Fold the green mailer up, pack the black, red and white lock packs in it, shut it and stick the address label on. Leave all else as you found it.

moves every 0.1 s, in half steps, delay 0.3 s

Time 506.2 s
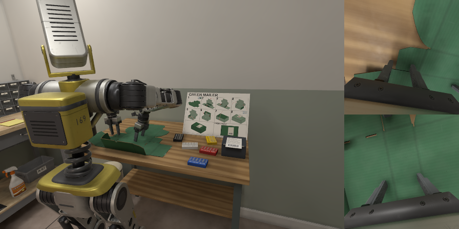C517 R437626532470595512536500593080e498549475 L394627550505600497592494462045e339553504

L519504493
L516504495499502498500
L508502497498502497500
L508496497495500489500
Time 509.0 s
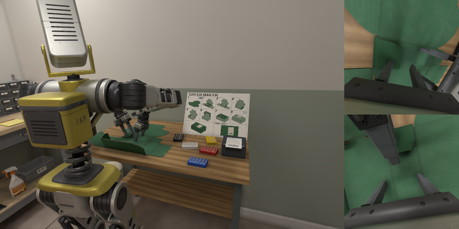C517 R437626532470595512536500593080e498549475 L422622538539591484584458465045e345559503

L488452503506500517500
L483438504509500521500e495450518
L483438504509500521500e499448517
L488454503505500516500
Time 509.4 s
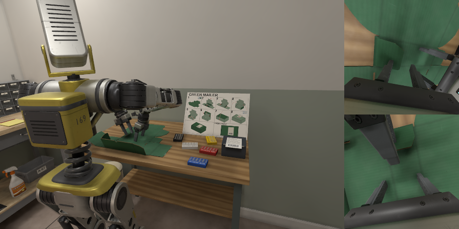C517 R437626532470595512536500593080e498549475 L421619538535593486586463464045e345558503

L494476502502500511500
L497492502
L499500503
hold
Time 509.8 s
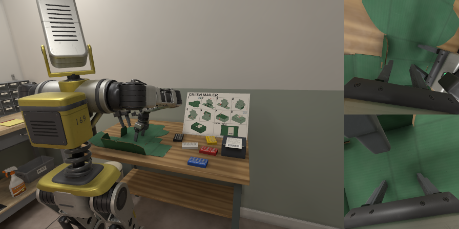C517 R437626532470595512536500593080e498549475 L418607538522597491590476463045e344548506

hold
hold
hold
R505486485499500498465 L501502502500500500535
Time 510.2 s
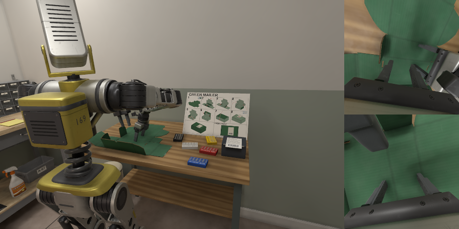C517 R437626532470595512536500593080e498549475 L418606538521597491590478463045e345547507

R513452472
R529448453503500501500
R545474426503500501500e574472452 L498500494503500501500
R552492414503502501500e576478441 L491514468514500507500
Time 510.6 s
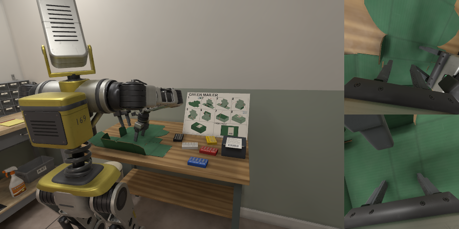C517 R438624530471595511536501593065e500548474 L418607538521597491590478463063e345547507

R552496414e570482439 L484528441528498513500
R551496413501502502500 L481534429533496514500
R551496413501502502500 L485538436530498514500
R554498413501502502500 L495560466521498510500
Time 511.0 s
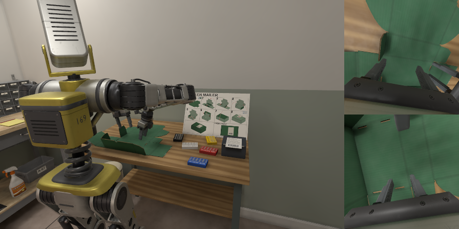C517 R448618514471595514537498593045e514542465 L417609533517599499591484461080e342547506

R549498414501502502500 L503578493510498505500
R536500408498500501500 L503568505
R519502404495498503500 L501544502
R494506402489496505500e516496451 L500528500
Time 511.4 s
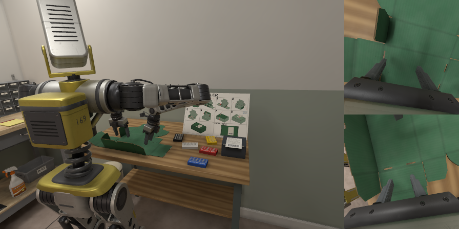C517 R459617495470594516539497592045e528540448 L414620523508598518592499462080e339550505

R471510402484496505500 L500522500
R453514412486496504500 L500524500
R445516429491496504500
R450516482503502498500
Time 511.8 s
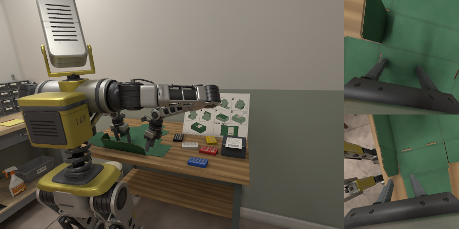C517 R461617473467594511537502593045e535539432 L415627524508598519593500462080e341555504

R463518535519508493500
R486516566527510490500
R500518581527508490500
R492518576522506490500
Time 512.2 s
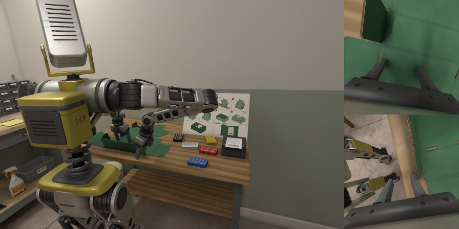C517 R451621463468594510538503592044e533544435 L415627524508598519592500462080e341555504

R476516566516504492500e466526555 L500524496
R464508547512504492500e464522559 L500524496498500501500
R461498528507502496500
R459498529497498502500
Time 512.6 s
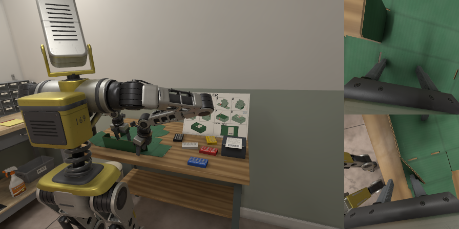C517 R449622478476592532545481588045e530549440 L415627524508598520592500462079e341555504

R461500535487494506500
R455500529479490509500
R448502515474488512500
R451500501473488513500
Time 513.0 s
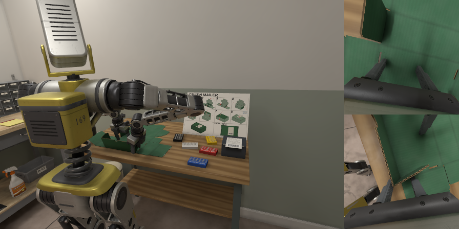C517 R441622485478592533545479587045e522553452 L415627524508598520592500462079e341555504

R459500488473490510500
R476500489484494505500
R495500496
R523502509504502500500
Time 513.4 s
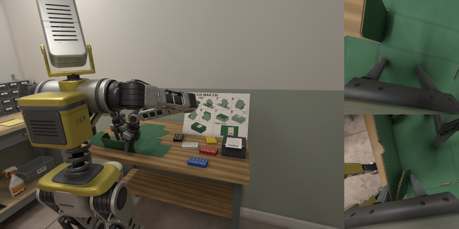C517 R430622487468594513538500592045e516552461 L415627524508598520592500462079e341555504

R549502521508504497500
R564504511509504496500
R567504493509504496500
R560502478
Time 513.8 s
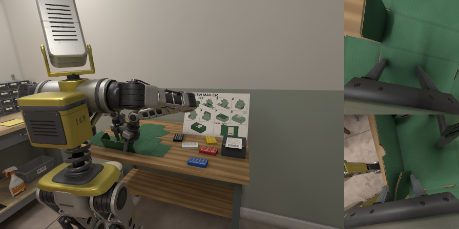C517 R431622487468594511538502593045e515551461 L415627524508598520592500462079e341555504

R548500471503502498500e536484456
R528502480
hold
hold
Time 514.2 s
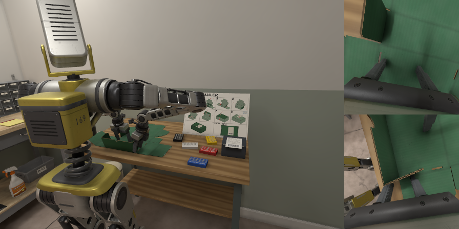C517 R445622484470594517540496592045e524549451 L415627524508598520592500462079e341555504

hold
hold
hold
hold
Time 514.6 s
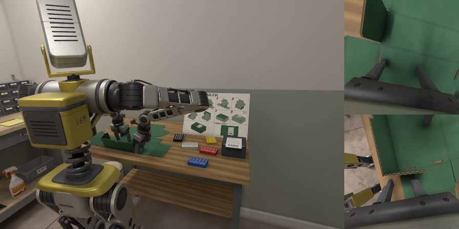C517 R447622482471594518540495591045e527547448 L415627524508598520592500462079e341555504

hold
hold
R503502505
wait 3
R515498509496514500500
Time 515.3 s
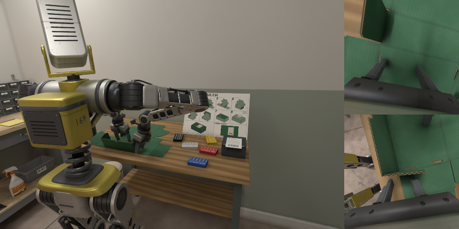C517 R447623483471594518540495591045e527547448 L415627524508598520592500462079e341555504

R530494517493530500500
R535492521490536499500
R534492519490536499500
R535492518490538499500
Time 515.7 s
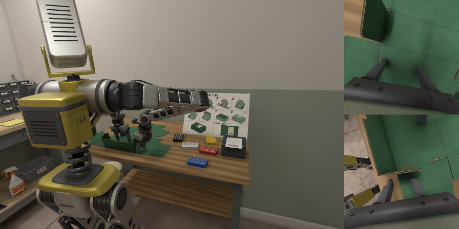C517 R449622484472594519547497588045e527547447 L415627524508598520592500462079e341555504

R535494518490538499500
R536494520489536498500
R534492519489536498500
R535492518490536499500
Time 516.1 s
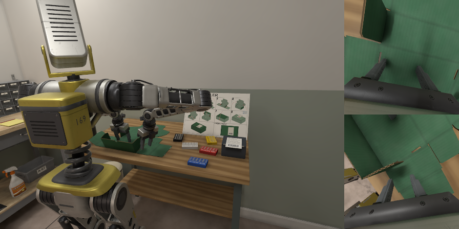C517 R457620488478596519570502571045e529546444 L415627524508598520592500462079e341555504

R536494515490536499500
R535496513490536499500
R535498511492536498500e504488495
R537498505492536498500
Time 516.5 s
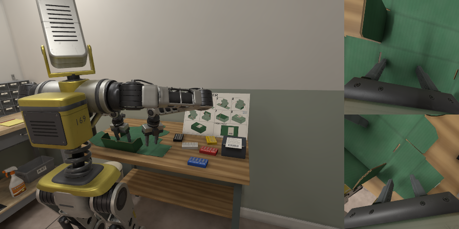C517 R465618491484597517587506549045e530544443 L415627524508598520592500462079e341555504

R536500501490536499500
R537504495490536499500
R538504492490536499500
R537504491490536499500
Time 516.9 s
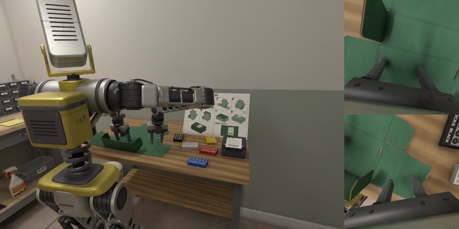C517 R472617493489598514597508523045e531542441 L415627524508598520592500462079e341555504

R535508492490536499500
R529516493490536499500
R523524495489536498500
R515532497489536498500
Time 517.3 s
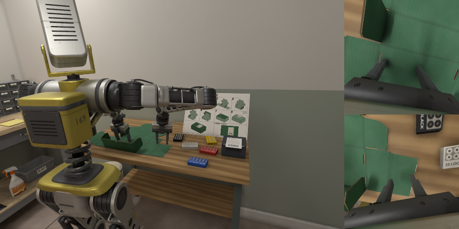C517 R480618491492599510600508498045e533542437 L415627524508598520592500462079e341555504

R507536500490532499500
R503534501494520499500
R498528501
R497518502
